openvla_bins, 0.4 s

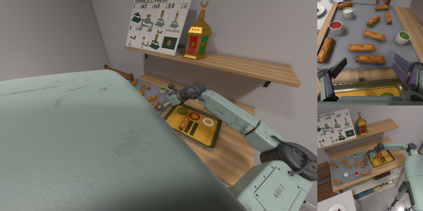R 41 -26 689, -54 17 83, 62 -59 52, 114. Base. Head 58 42. Camera 514, 0 -74 -67

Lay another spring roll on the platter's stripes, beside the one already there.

119 126 141 127 129 127 243 128 128 128 128 128
